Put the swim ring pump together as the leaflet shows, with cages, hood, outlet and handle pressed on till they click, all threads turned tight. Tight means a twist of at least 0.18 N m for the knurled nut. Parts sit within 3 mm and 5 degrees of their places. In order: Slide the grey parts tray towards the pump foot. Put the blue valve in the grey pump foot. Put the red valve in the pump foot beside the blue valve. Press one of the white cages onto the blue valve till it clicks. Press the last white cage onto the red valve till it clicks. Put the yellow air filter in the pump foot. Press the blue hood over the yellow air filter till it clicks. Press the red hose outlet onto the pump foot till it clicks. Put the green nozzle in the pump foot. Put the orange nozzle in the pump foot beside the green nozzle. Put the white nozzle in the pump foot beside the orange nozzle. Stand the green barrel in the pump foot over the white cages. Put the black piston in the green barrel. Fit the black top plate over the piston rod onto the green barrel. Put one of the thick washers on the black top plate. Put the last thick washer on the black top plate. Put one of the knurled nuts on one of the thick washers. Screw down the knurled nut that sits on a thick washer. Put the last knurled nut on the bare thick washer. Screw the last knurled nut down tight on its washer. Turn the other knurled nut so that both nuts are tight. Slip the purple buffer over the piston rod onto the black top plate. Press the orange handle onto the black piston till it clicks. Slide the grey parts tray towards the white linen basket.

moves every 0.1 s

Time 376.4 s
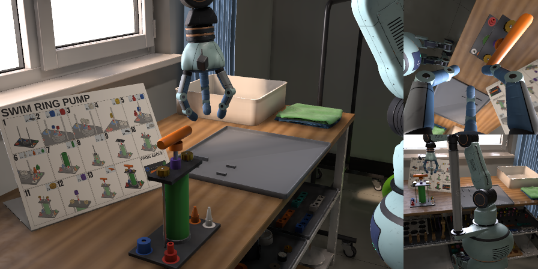C519 R505571496508599494414510549048t500467646i527516646m473516646e583497513

R540521527499499498500
R538526527
R536529527
R535531527500500499500
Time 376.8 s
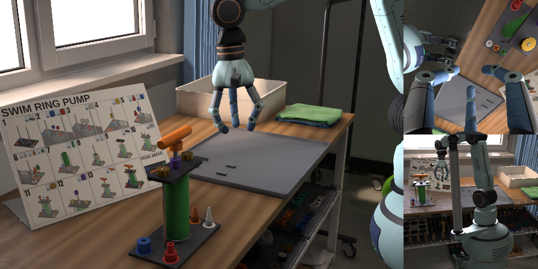C519 R522583508510599492413512548048t500468646i527516646m473516646e596491517

R533532526500500498500
R532534526
R533535527500499499500
R533533526499499499500
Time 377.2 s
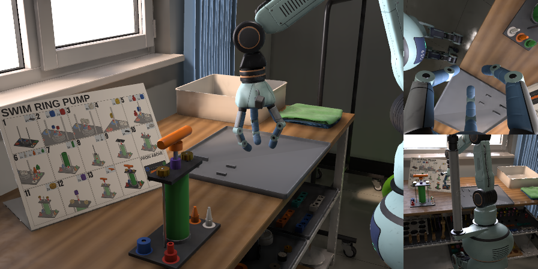C519 R536598520511599491413514548048t500468646i527516646m473516646e601489519

R532532527
R532531529500500499500
R533530530
R533528530500500499500
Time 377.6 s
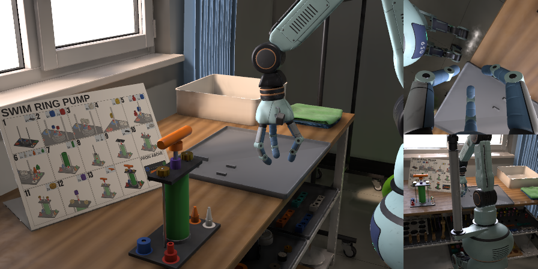C519 R548610531512599490413515547048t500468646i527516646m473516646e602489520

R530527527
R525528524500499499500
R517528517
R509526509
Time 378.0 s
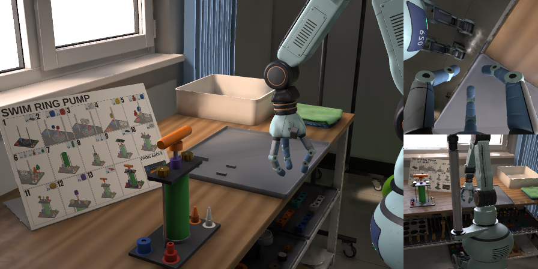C519 R560624541513598489413517547048t500468646i527516646m473516646e597491524

R504520504
R501514501
R500508500
hold
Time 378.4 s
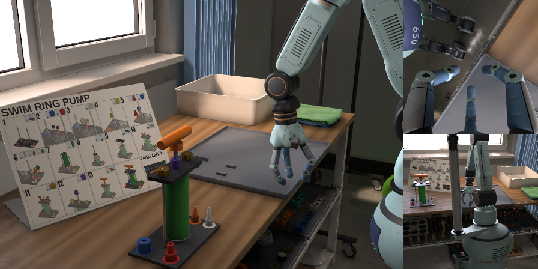C519 R560629542514599490413517547048t500468646i527516646m473516646e592493527

hold
hold
hold
R500507500t500511500i491494500m509495500
R500514500
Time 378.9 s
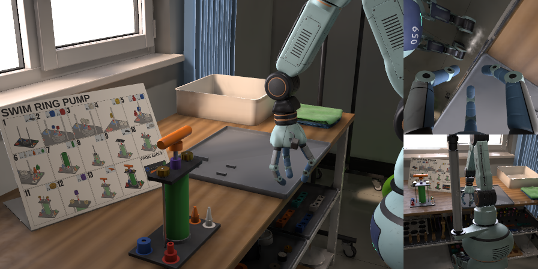C519 R561630542514599490413517547045t500469646i526515646m474515646e591494527

R500515500t500511500i490494500m510494500
R500513500t500506498i492496497m508495497
Rt500503500i497499500m503498500
R500502500t500508497i490495496m509495496
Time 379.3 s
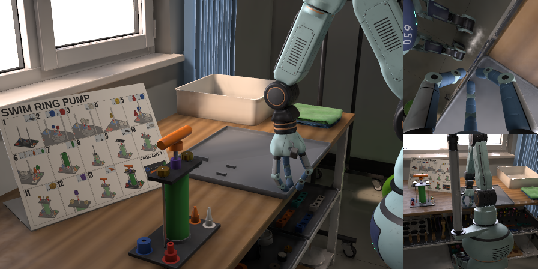C519 R560635542514599490413517546021t500481645i516509645m484509645e587496530

Rt500500502i501500502m499501502
Rt500506497i492495496m508495496
Rt500501502i500500502m500500502
Rt500503501i499499502m501499502
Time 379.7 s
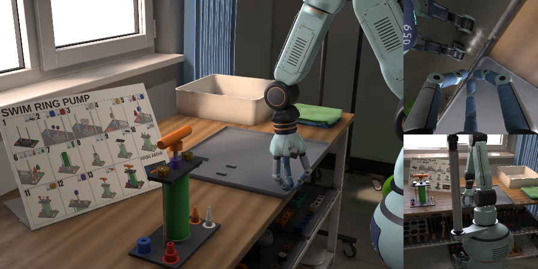C519 R560636542514599490413517547011t500486645i511507644m489507644e587496530

Ri500500503m500500503
Rt500504501i498498501m502498501
Rt500505500i496497500m504497500
Rt500505500i495497500m505497500
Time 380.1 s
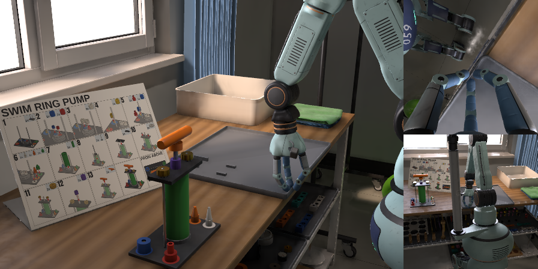C519 R560635542514599490413517547009t500489647i511507647m489507647e587496530

Rt500502499i495496499m505497499
Rt500500499i494496499m506496499
Rt500505497i494495496m506495496
Rt500514493i484490489m515490489
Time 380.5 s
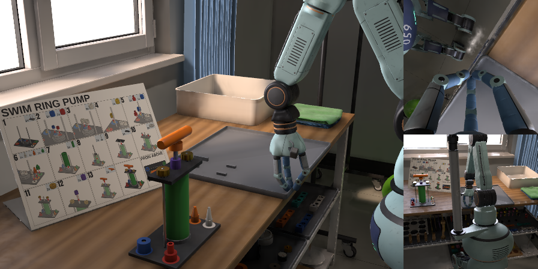C519 R560635542514599490413517547004t500488647i508506648m492506648e587496530

Rt500521488i477485481m523486481
Rt500523487i475484479m525484479
Rm524484480
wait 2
R499500503
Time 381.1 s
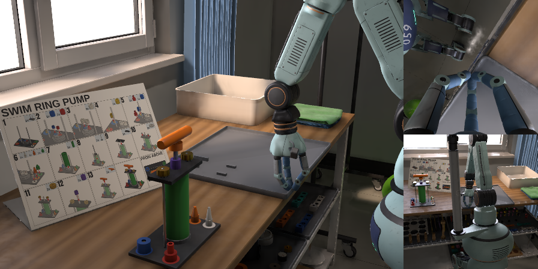C519 R561636542513599490413517547000t500491646i505506646m495506646e587496529

R497500507
R495500512
R494500516
R493500520
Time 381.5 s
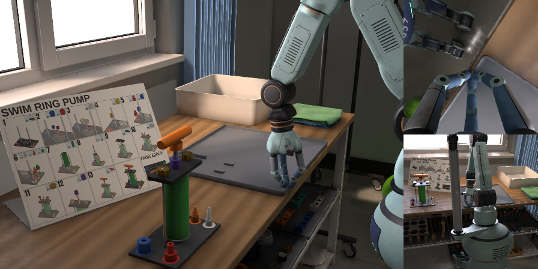C519 R559636547513599490413517546000t500491647i505506646m495506646e586497531

R491500523
R491500525
R491500525
R492500521
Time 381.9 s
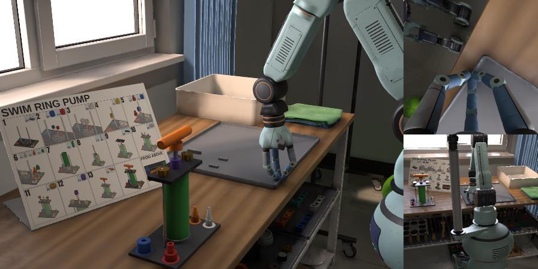C519 R555636558513599490413517547000t500491647i505506646m495506646e583500536

R494500517
R496500513
R497500509
R498500503
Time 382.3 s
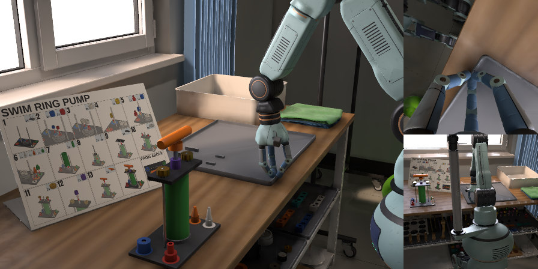C519 R553636563513599490413517547000t500491647i505506646m495506646e582501538

R500500499
R501500498
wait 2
Rt500518488i479485482m520485483
Rt500507494i491492492m509492492
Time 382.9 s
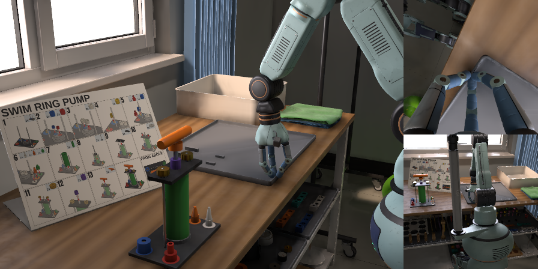C519 R553636563513599490413516547000t500491646i505506646m495506646e582501538

Rt500495499i506500499m494500499
Rt500490501i511504501m489504501
Rt500490501
Ri509503502m491504502
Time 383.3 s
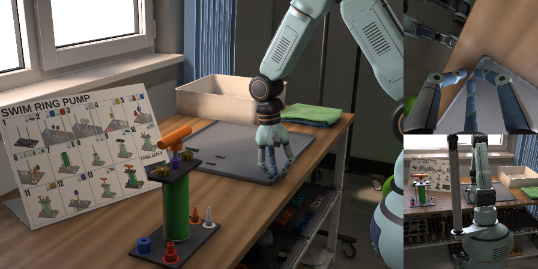C519 R553636562514599490413517547016t500483647i513508646m487508646e582501538

Rt500498500m496501501
Ri502500500m499500500
Rt500501500
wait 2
R500490500
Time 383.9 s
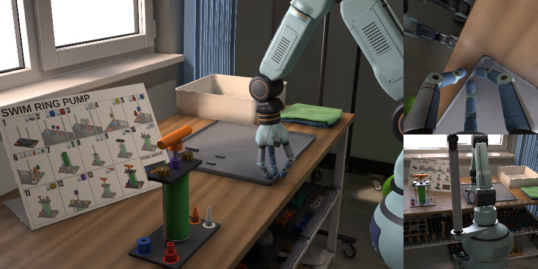C519 R553635562514599490413517547023t500481647i517509647m483510647e582501538

R500479500
R500467500
R500459499
R500454500
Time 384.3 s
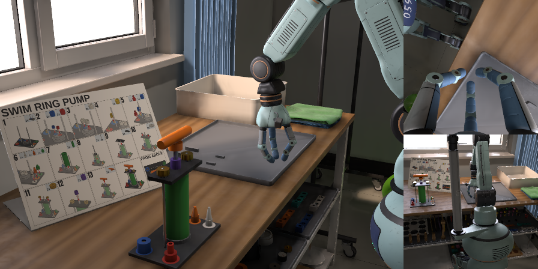C519 R553620562513599490413516547022t500481647i517509647m483510647e590495533

R500452500
R500452500i499500500
R500451500
R500453500
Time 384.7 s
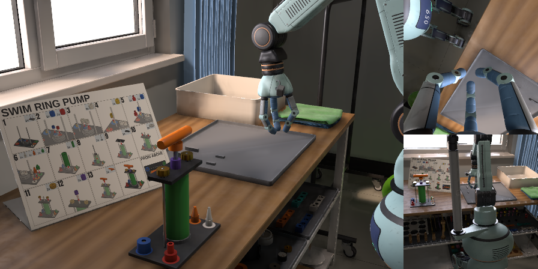C519 R553598562513599490413516547022t500481647i516509647m483510647e602489524

R499458501
R499467501
R500476500
R500487500
